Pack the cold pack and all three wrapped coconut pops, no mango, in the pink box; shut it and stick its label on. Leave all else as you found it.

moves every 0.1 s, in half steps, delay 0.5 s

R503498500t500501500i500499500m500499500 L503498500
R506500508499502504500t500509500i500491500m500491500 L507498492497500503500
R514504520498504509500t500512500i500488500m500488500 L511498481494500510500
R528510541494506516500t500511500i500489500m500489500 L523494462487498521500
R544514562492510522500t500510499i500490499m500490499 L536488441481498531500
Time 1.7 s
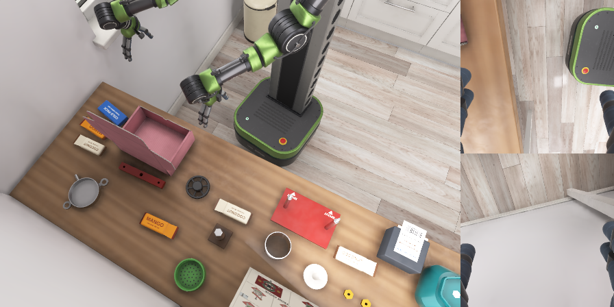C567 R380764492500600500440500420126t500425646i512574647m488574647e451689503 L467764408500600500560500580126t500575645i512426647m488426647e532683427

R565516583489514528500t500511500i500489500m500489500 L552472428473498540500
R581516599488518529500t500511500i500489500m500489500 L568454421467496548500
R584512599489518525500t500502500i500499500m500499500 L581432428464496548500
R577508588490516521500t500505500i500496500m500496500 L591412438463496545500
R560504565494512513500i500496500m500496500 L594398447463498539500
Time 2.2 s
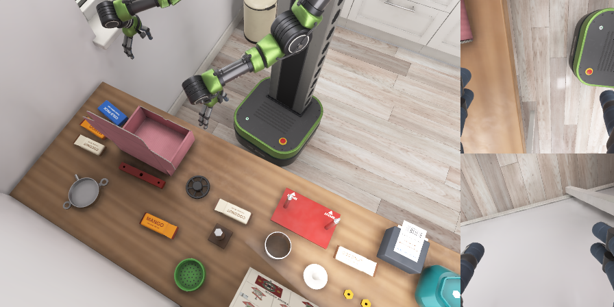C567 R381765494497600499439497421109t500436646i512562647m488562647e454691504 L467764406496600497560504580126t500575645i512426647m488426647e536686428

R540502543498508509500i500496500m500496500 L596392451466498536500
R522500524499504504500i500499500m500499500 L590394454470498532500
R511500512t500507500i500495500m500495500 L582402457474498527500
Rt500502500i500498500m500498500 L567420465479498521500
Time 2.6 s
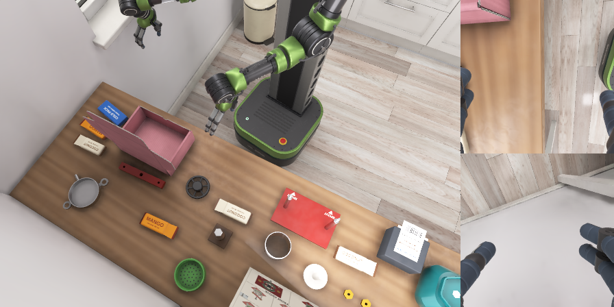C567 R392768508482598493434483427087t500448646i512551647m488551647e475698513 L476759394473595482555530578126t500575645i512426647m488426647e556695433

Rt500506500i500495500m500495500 L552440474483498517500
Rt500498500i500501500m500501500 L536462483
hold
L508490497
